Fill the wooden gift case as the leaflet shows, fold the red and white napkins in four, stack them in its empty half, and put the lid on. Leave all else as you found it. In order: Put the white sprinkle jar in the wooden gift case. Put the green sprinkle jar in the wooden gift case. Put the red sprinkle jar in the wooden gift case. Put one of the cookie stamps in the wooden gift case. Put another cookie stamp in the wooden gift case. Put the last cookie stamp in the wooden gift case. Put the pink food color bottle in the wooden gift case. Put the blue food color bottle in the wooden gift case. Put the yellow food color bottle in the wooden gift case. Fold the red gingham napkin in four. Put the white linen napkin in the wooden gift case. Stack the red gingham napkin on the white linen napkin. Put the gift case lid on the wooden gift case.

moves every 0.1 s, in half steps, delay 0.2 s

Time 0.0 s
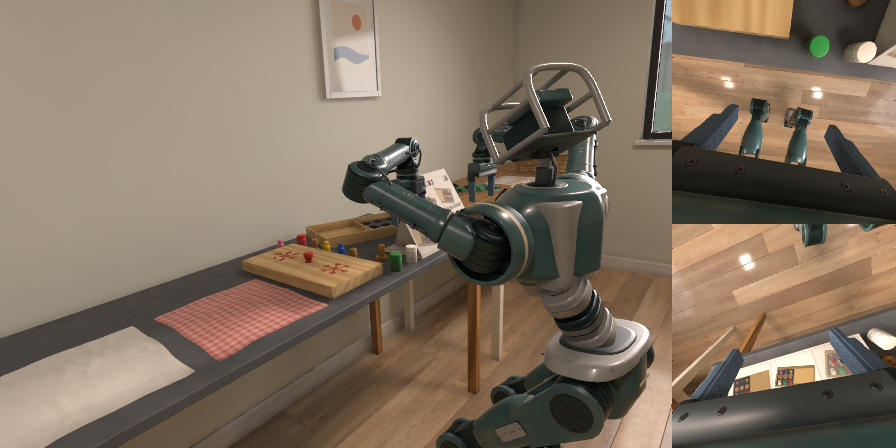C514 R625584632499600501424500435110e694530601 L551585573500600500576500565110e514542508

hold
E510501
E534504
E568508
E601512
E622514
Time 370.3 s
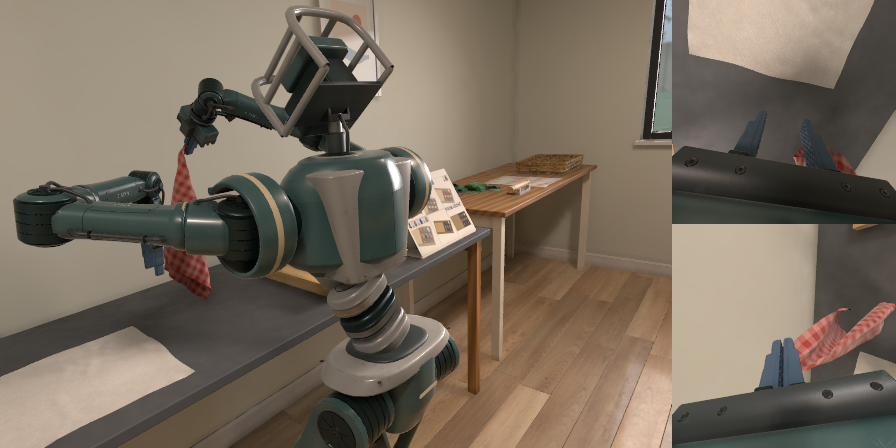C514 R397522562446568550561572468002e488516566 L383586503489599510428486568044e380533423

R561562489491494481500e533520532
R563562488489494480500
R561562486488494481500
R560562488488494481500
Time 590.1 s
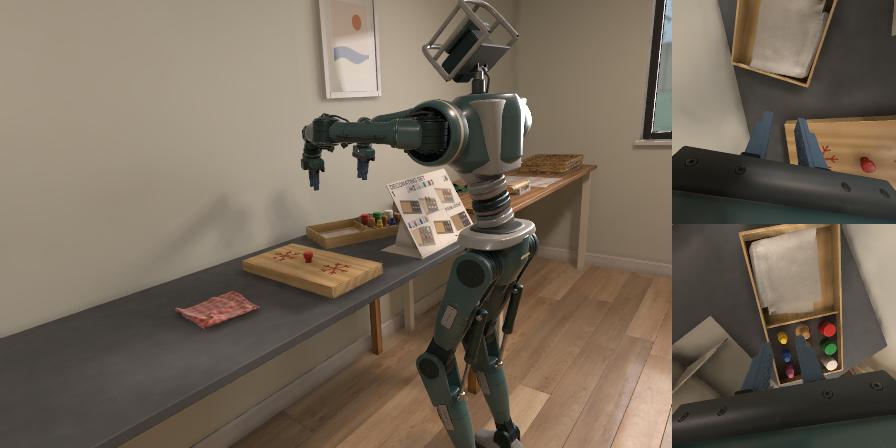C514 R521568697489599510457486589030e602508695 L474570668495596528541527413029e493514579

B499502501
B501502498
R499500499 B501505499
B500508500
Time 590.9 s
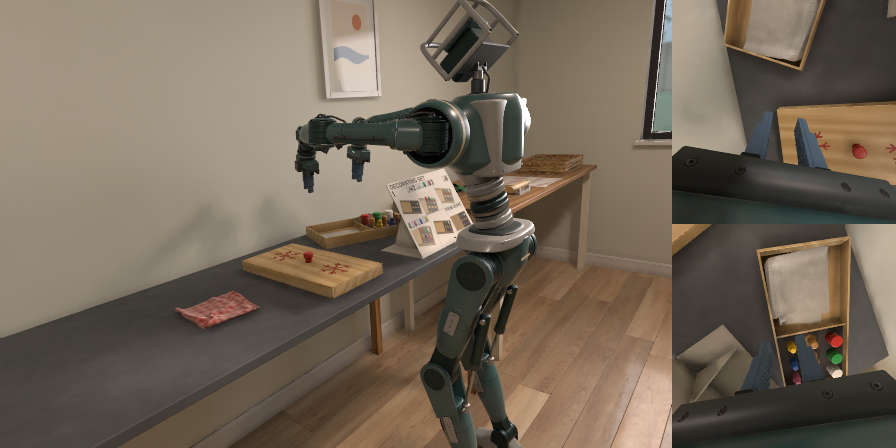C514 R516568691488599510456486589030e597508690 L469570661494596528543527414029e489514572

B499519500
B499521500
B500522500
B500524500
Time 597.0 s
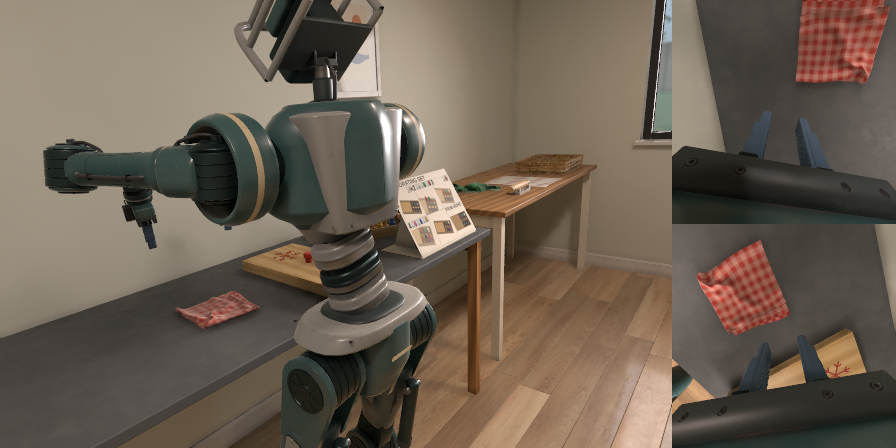C514 R415580563489599508446488584034e493513574 L372582534496597523553522418032e378517446

R542568452496482496503 L569568459493480490500
R539570452496482496500 L568566461493482490500
R537570454497482497500 L566568462492482491500
R535576456497486497500 L562574466493486493500e503528503
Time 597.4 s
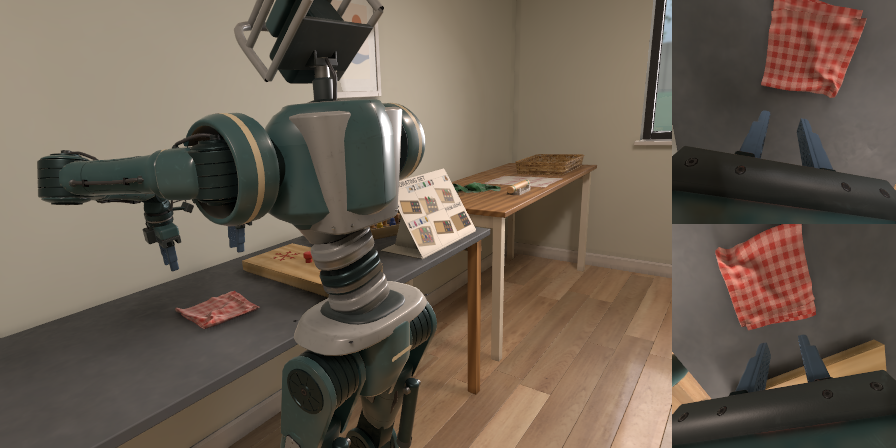C514 R423595553490599504435491576037e496520576 L387596525500599517565513426036e377523443

R531580460496490498500 L553578472494490494503e504532504
R524582467496494498500 L540582478e507538510
R518578475 L530580485497498497500e510542513
R513564482 L521564491e508534509
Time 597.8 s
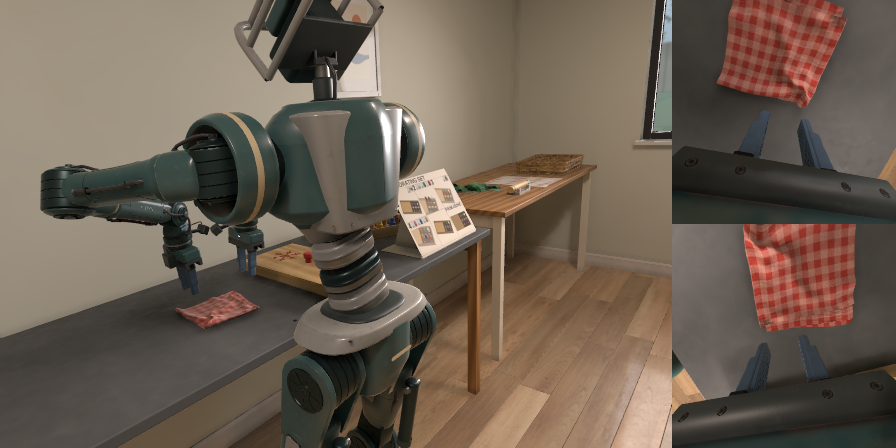C514 R430612544492600501428493569037e495528575 L399612519503599513573507432039e378530445

R509548486499500499500 L516546493e507524507
R504526493 L507524496
hold
L500500500
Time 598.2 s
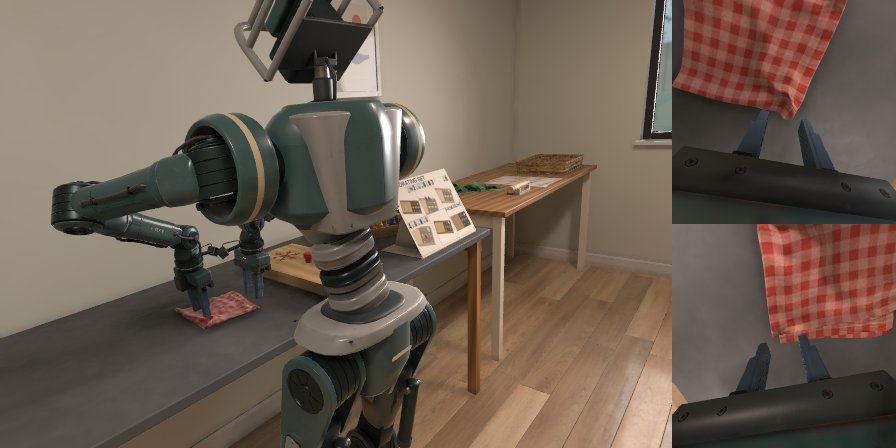C514 R433624540493600500428495569037e494535573 L404624516504599512573505432039e380535446

hold
L500500500
hold
R500502500 L500502500
R499506501 L501506501
R499512501 L500512503
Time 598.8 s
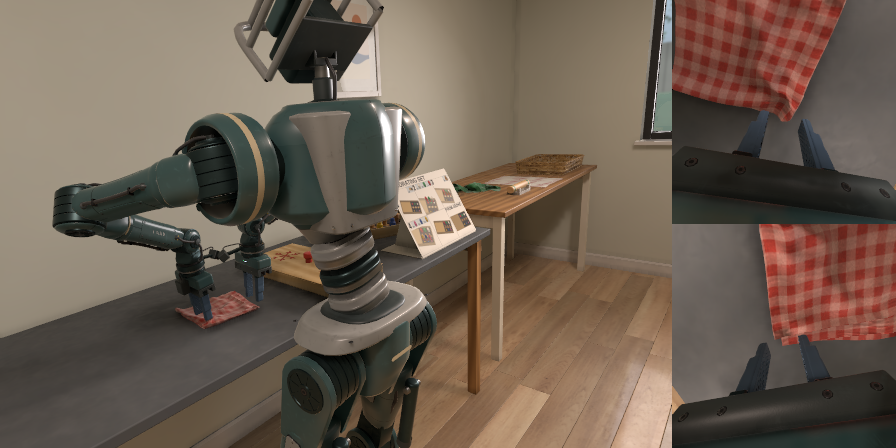C514 R433624540493600500428495569037e494535574 L404625516504599512573505432039e380535446

R500514500 L500516503
R500516500 L500516500
R499518499 L501516499
R499518499501498501500 L500518500
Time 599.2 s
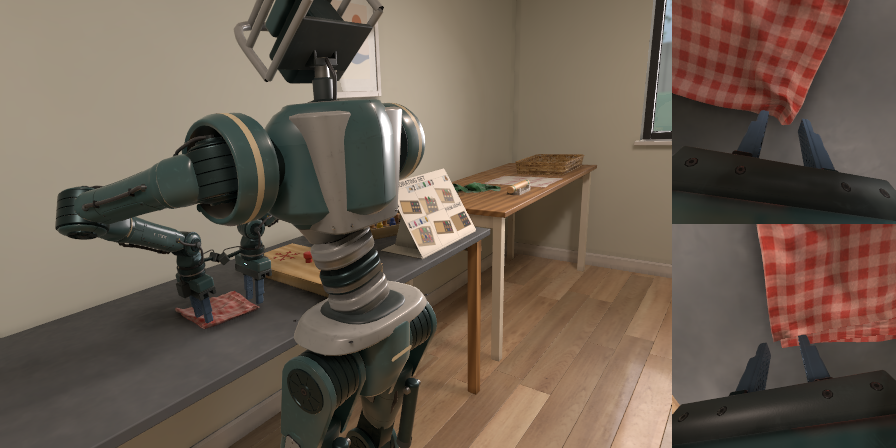C514 R433627540493600500428495569037e494536573 L404628517504599512573505432039e381537447

R500518500 L500518503
R501518501 L500516500
R500516500 L500516500
R499512501 L500514500
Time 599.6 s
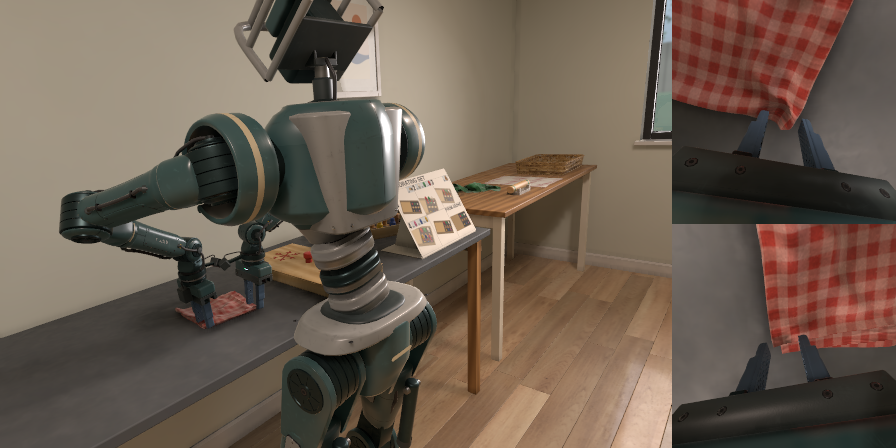C514 R433631540492600500427494568037e493539572 L404631517504599512573505432039e381539448

R499510501 L500510500
R500506500 L500506500
hold
hold
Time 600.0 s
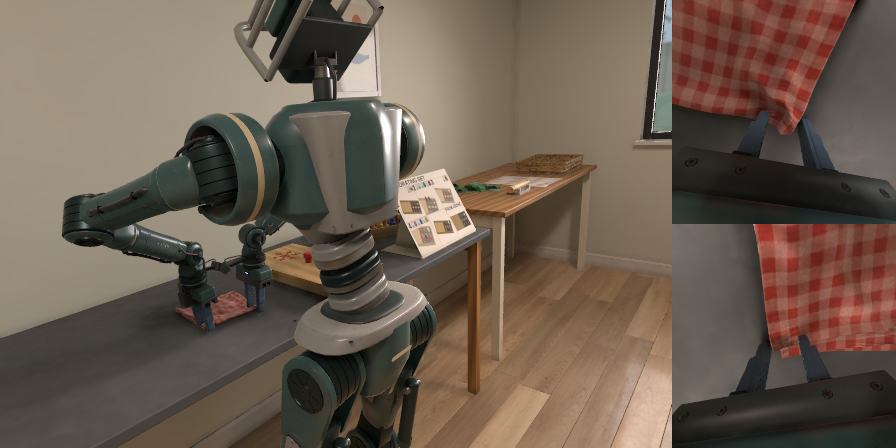C514 R432633540492600500427494569037e493540571 L404634517504599512573505432039e382541448

hold
hold
R500502500500500500497 L500502500500500500495
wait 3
R500502500500500500496 L499502501500500500495
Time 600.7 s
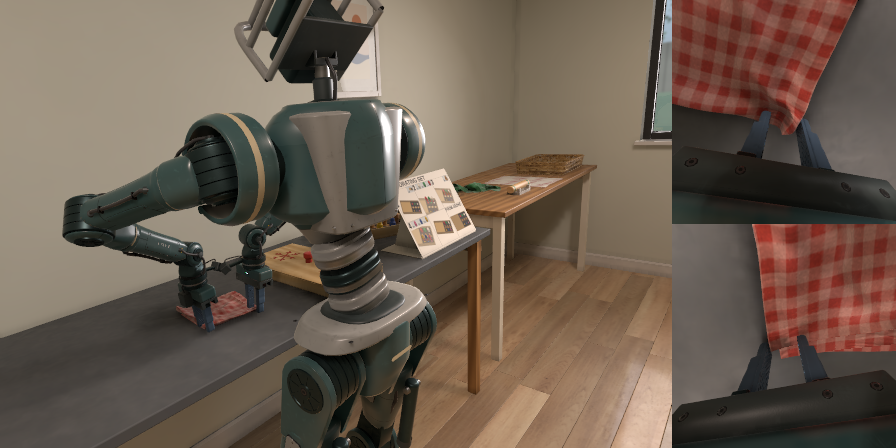C514 R432633540492600500427494568034e493540571 L404634517504599512573505432034e382541448

hold
hold
hold
hold
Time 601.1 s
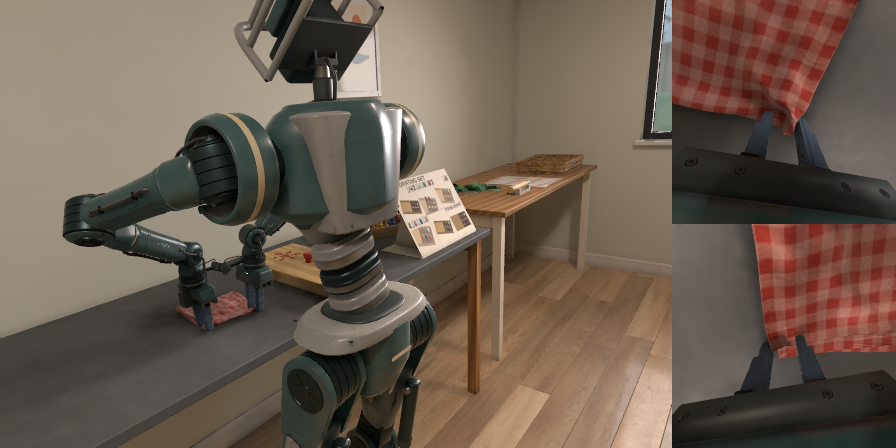C514 R432633540492600500427494568030e493540571 L404634517504599511573505432030e382541448

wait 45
R499500501499500499495 L499502501500500500496
hold
L500502500501500501497
hold
L500502500500500500500
hold
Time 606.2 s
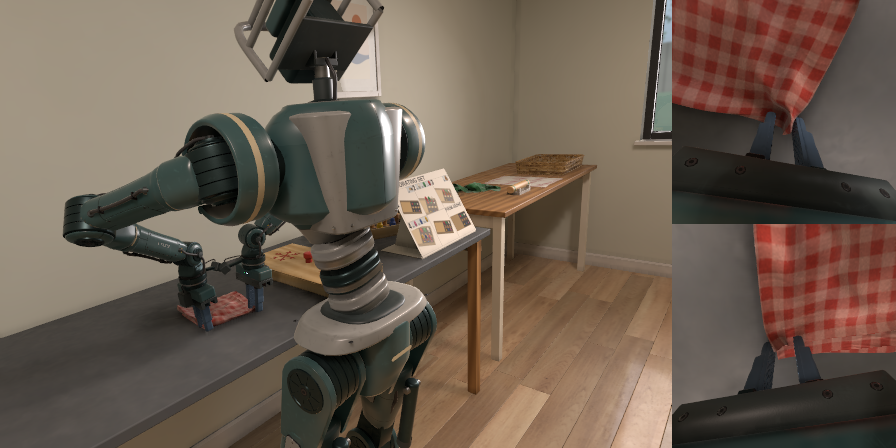C514 R432633540493600500427495568025e493540571 L404634517504599512573505432023e382541448

R500502500500500500496 L500502500500500500497
L500502500500500500496
hold
hold
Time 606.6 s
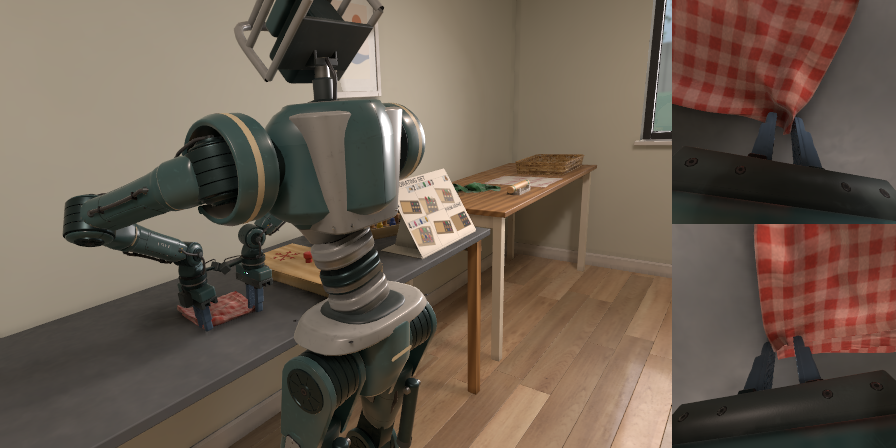C514 R432633540492600500427495569021e493540571 L404634517504599512573505432019e382541448

R499502501500500500496 L499500501500500500497
hold
R499502501500500500495 L501500501500500500496
hold
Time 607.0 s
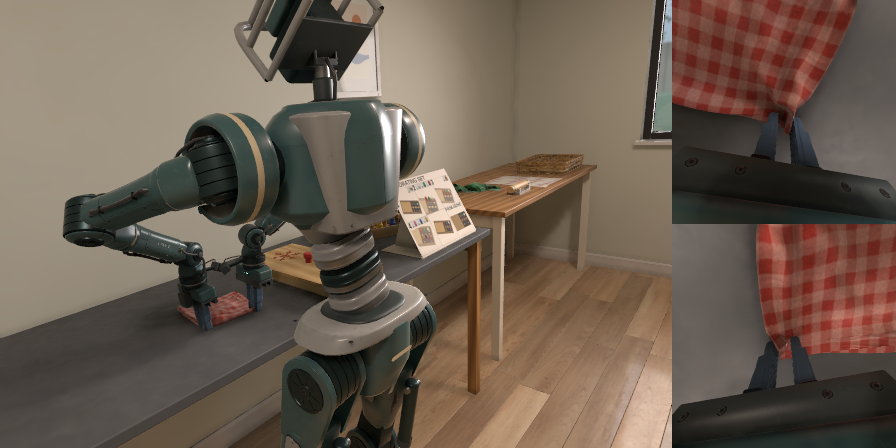C514 R432633540492600500427495568018e493540571 L404634517504599511573505432016e382541448

L500502500
R500502500500500500496 L500502500500500500497
L500502500500500500497
L500502500500500500497
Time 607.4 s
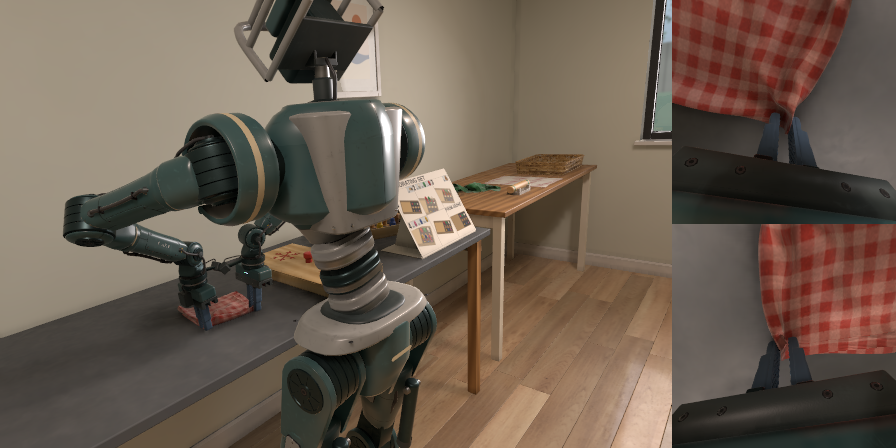C514 R432633541492600500427494568009e493540571 L404634517504599511573505432011e382541449

R501502501500500500497
L499502501500500500497
R500502503500500500503 L497504500
R499502501500500500495
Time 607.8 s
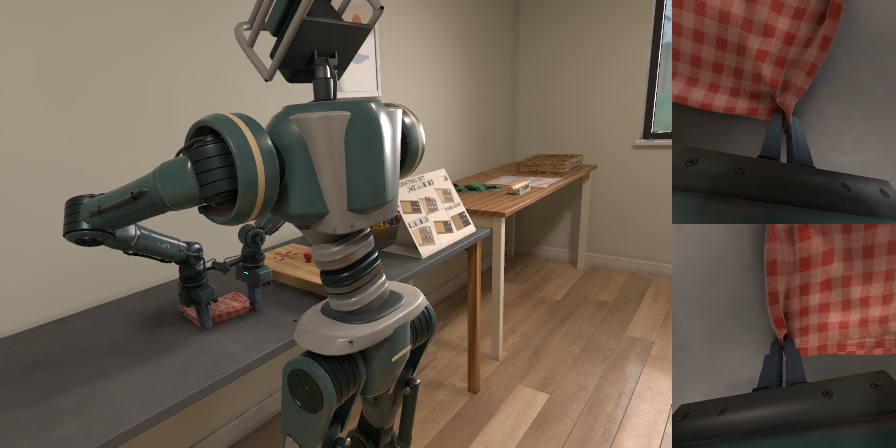C514 R432633540492600500427494568004e493540571 L404633517504599512573505432007e382541449

hold
R499502501
hold
hold
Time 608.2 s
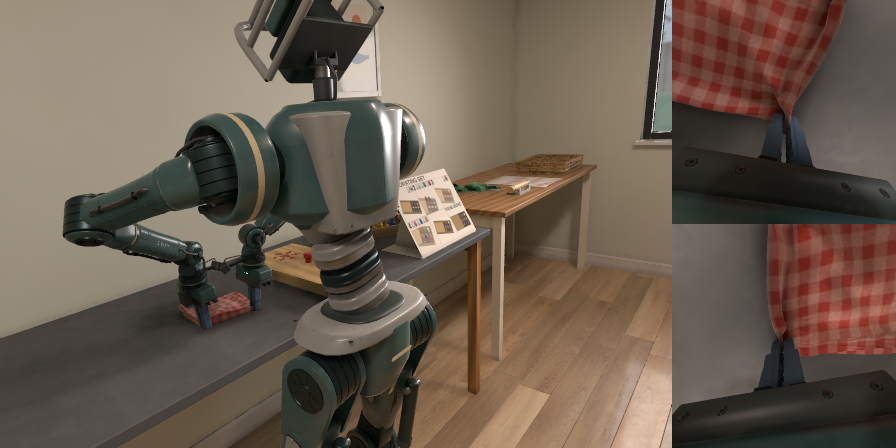C514 R432633541492600500427494568003e493540571 L404633517504599512573505432007e382541448

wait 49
R499500501 L500504500
L500502500
R500498500 L500500500
R500496500
L500500500
hold
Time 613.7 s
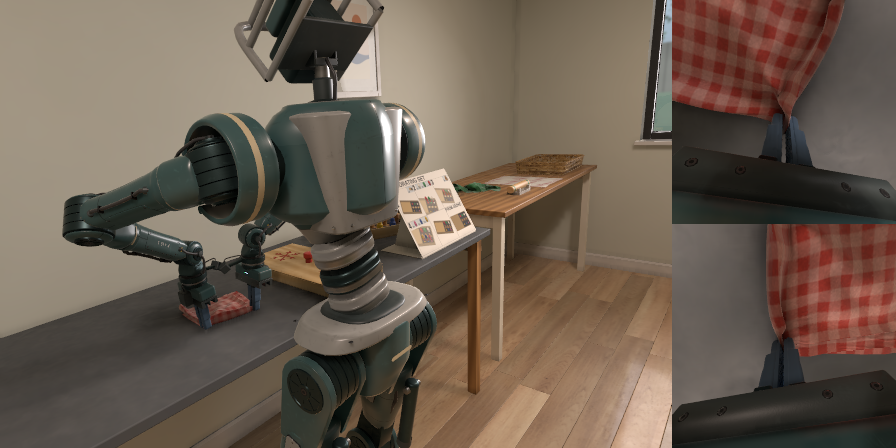C514 R432633541492600500427494568003e493540572 L404633517504599512573505432006e382540448

L500502500500500500490
hold
hold
hold
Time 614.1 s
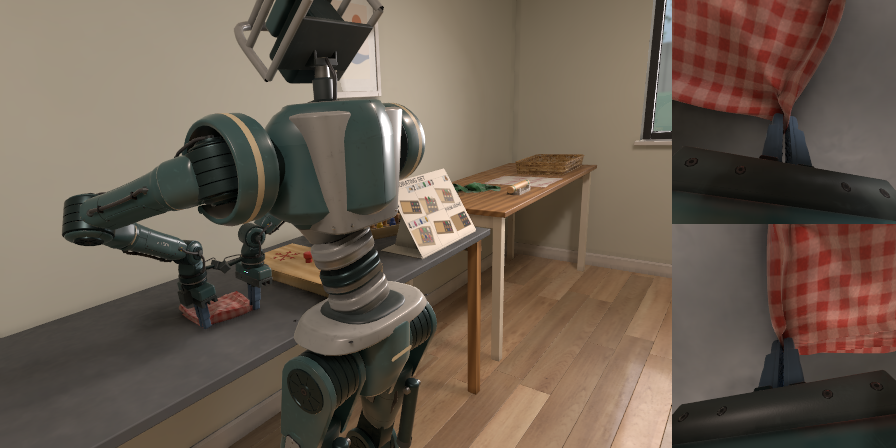C514 R432632541492600500427494568003e493539572 L404632517504599512573506432004e382540448

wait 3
R497492503e496488501 L500498500500500500500
R494480506504502502500 L497488503501500501500
R491468508506502503500 L496476504503500503500
R493464510504502504500 L493466507504498504500
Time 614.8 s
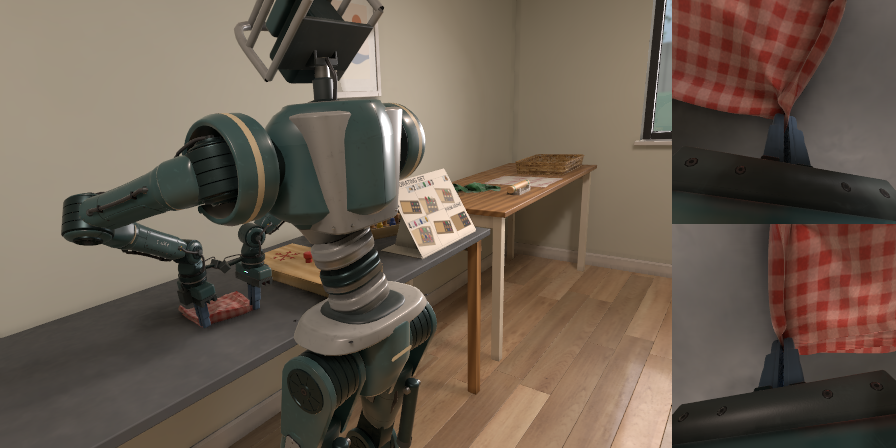C514 R432631541492600500427494569003e492537572 L404631517503599513573506432003e381539448

R491464511504500504500 L493464507506498506500
R493468510504500504500 L491468505
R493472507504500504500 L493474504504500504500e494478497
R494480506503502503500 L496482504
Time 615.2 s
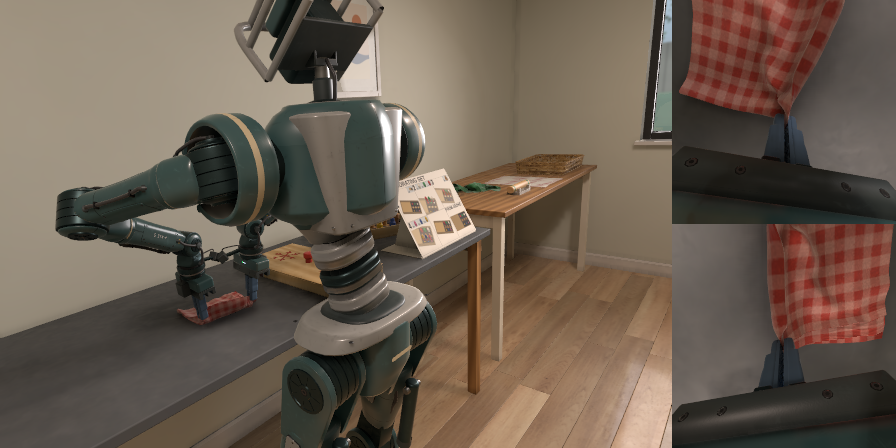C514 R430624543489599504428489569003e493533573 L402625519500599516573511433003e380536446

L497490503
hold
hold
R500500500
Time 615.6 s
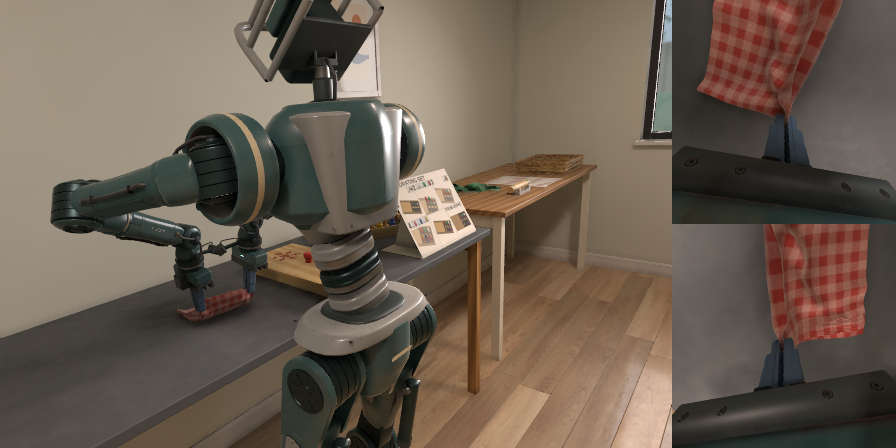C514 R429620544487599506429487569003e493531574 L401622519499599517573513433003e379533446

R500498500501500501500 L500498500
R494488506 L494490506503500503500
R488478511503500503500 L488478511504500504500
R481468518504500504500 L480466516504498507500
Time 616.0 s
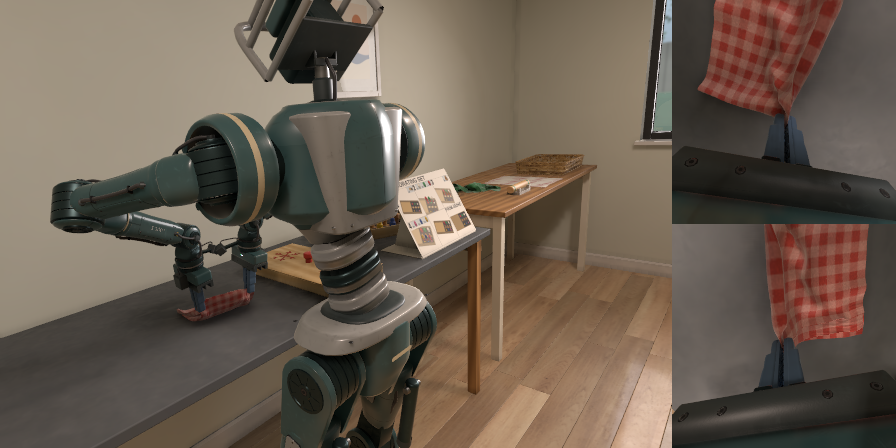C514 R429619544487599506429486569003e494531574 L401621520498598518573514433003e379533446

R478460518506500506500 L477458519504498507500
R475454521506500506500 L477454522507498507500
R475456521506500506500 L477454522507500507500
R475456523506500506500 L474454522507500507500
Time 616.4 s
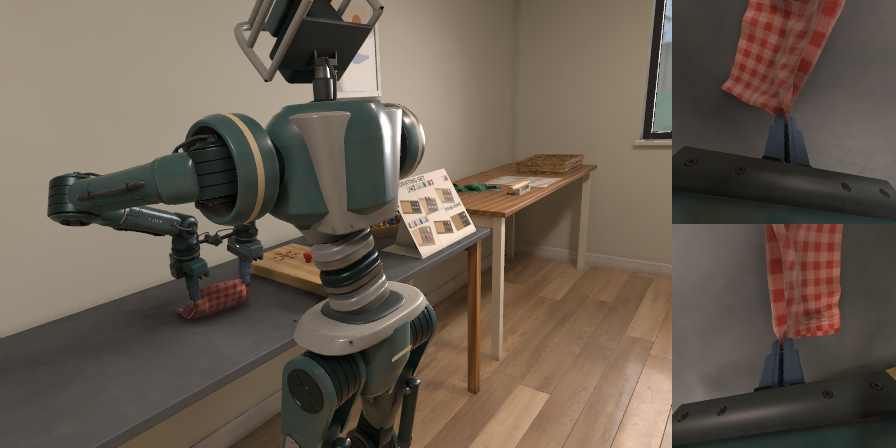C514 R424611548483598509430481568003e494527575 L396613524493597521573520434003e379529446

R477456522506500506500 L474454522507498507500
R475456521506500506500 L475456523507498507500
R475458521506500506500 L475456523507500507500e500474506
R474458519506502506500 L474458522507500507500
